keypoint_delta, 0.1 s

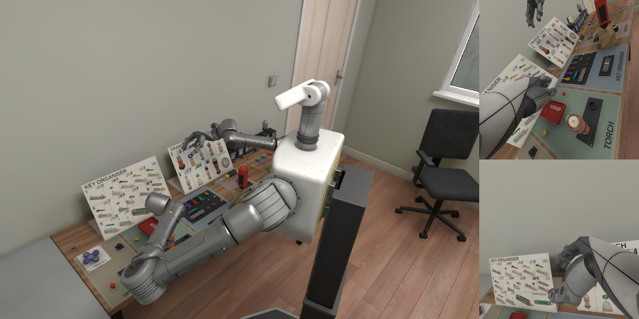R -214 840 1402, -59 64 -49, -64 0 77, 52, tips 13 17 134, 26 85 135, 7 85 135, -11 43 71. L -261 991 1029, 0 100 0, 12 0 -99, 39, tips 30 -101 105, 28 -154 106, 5 -159 117, -19 -152 110. Base. Camera 1152, 3 53 85, 100 -5 0

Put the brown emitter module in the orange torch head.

R500500500503500496497500503t500500500i500500500m500500500r500500500 L500500500498500514502500486t499504500i493525521m499524514r500505504 B500500500
